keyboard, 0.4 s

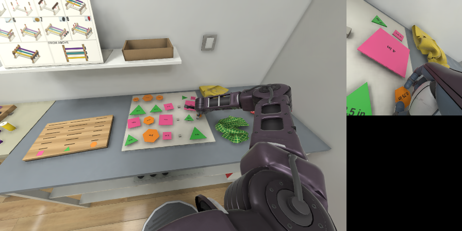R 166 552 512, 0 100 -1, 42 1 91, 16, tips 14 20 90, 14 59 92, 6 37 54, -8 35 49, -18 34 44. Base. Head -28 47. Camera 563, 0 73 68, 100 0 0

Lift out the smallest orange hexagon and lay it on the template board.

> r24 x15
